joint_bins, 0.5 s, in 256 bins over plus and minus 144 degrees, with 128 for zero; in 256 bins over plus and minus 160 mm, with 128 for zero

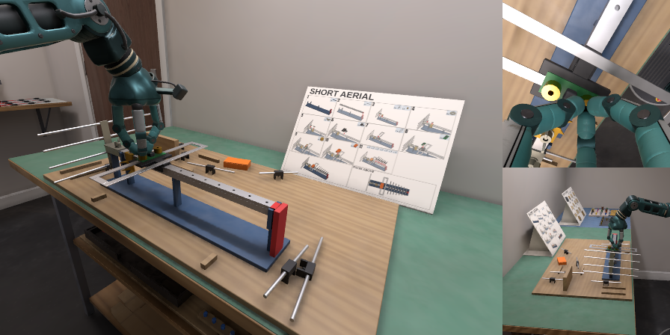R joints -16 17 87 -11 -65 -163, 532 105 144, 1 0 -100, -100 0 -1, 5, tips 0 -11 153, 9 5 151, -10 6 153. Torso joints 827. Base. Camera 244 -362 315, 78 50 -38, 56 -83 5

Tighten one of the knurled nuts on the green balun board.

126 130 124 119 126 143 9 128 128 128 129 128 129 129 128 128 127 128 128 128
